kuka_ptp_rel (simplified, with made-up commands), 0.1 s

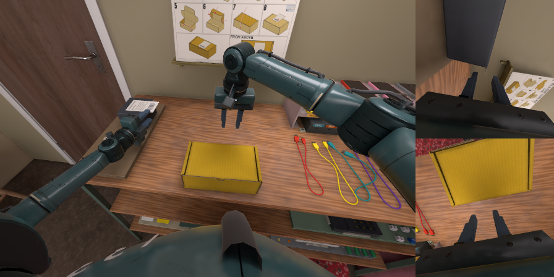R joints 84 6 -77 64 78 -98 53, 540 -4 164, 1 0 -100, -6 100 0, 36. L joints 14 45 -25 90 140 9 -2, 616 333 101, 99 -15 -8, 7 -1 100, 32. Torso joints 470. Base. Head 8 45. Camera 110 11 519, 70 10 -71, 14 -99 0

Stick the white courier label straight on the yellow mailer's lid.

R: PTP_REL {A1 0.01, A2 0.02, A3 0.01, A4 0.09, A5 0.00, A6 -0.02, A7 0.07}
L: PTP_REL {A1 1.83, A2 -0.68, A3 -0.99, A4 -1.78, A5 0.05, A6 -0.42, A7 -0.06}
L: GRIP(26.0)
